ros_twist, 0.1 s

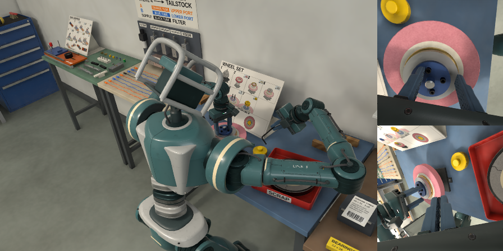R 417 -137 221, 1 71 -70, 0 -70 -71, 4. L 359 94 141, 0 0 -100, -94 33 0, 54. Base. Camera -505 -693 1007, 53 63 -57, 70 -70 -13

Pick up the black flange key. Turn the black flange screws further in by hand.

right_twist: {linear: {x: 0.000, y: 0.000, z: 0.000}, angular: {x: 0.00, y: 0.00, z: 0.00}}
right_gripper: {position: 0.000}
left_twist: {linear: {x: -0.044, y: -0.051, z: 0.069}, angular: {x: 0.00, y: 0.00, z: 0.00}}
left_gripper: {position: 0.053}
cmd_vel: {linear: {x: 0.000, y: 0.000}, angular: {z: 0.00}}
